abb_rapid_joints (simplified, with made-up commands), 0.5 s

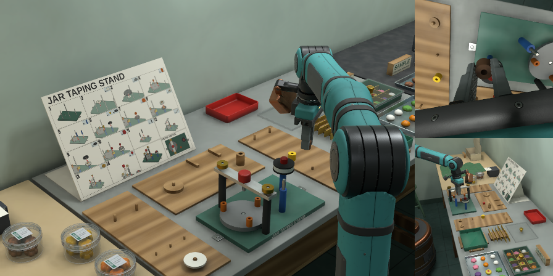R joints 53 6 94 0 80 -65, 459 -521 163, 1 0 -100, -21 98 0, 21. Base. Camera -216 847 997, 52 -71 -48, -81 -59 0
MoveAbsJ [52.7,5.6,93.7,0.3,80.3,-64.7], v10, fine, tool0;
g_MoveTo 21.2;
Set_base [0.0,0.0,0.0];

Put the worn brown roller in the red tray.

MoveAbsJ [52.7,5.5,93.8,0.3,80.3,-64.6], v300, fine, tool0;
g_MoveTo 1.2;
Set_base [-6.4,-144.6,0.0];
